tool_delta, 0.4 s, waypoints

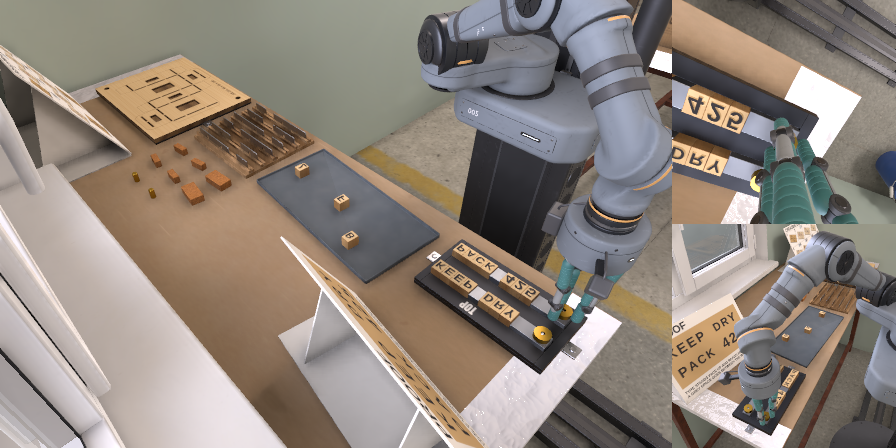R 342 631 463, 1 100 2, 93 -2 36, 24. Base. Camera 1474, -2 69 73, 100 3 0

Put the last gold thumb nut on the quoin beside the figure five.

R501499500501501499510 B500500500
